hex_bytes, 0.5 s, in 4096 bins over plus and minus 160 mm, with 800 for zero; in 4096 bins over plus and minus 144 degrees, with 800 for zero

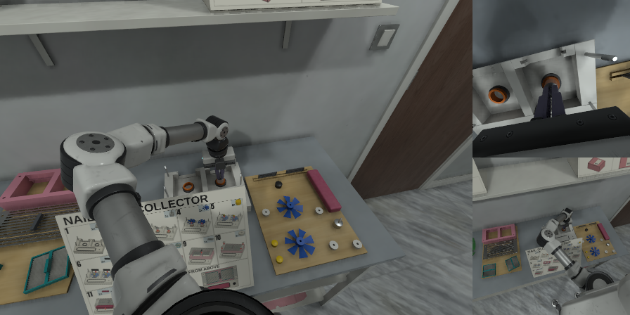R -63 617 539, 0 100 -1, 98 0 21, 5. Base. Camera 672, 0 70 72, 100 0 0

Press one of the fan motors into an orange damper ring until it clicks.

8047F98B3800800800FF4800800800
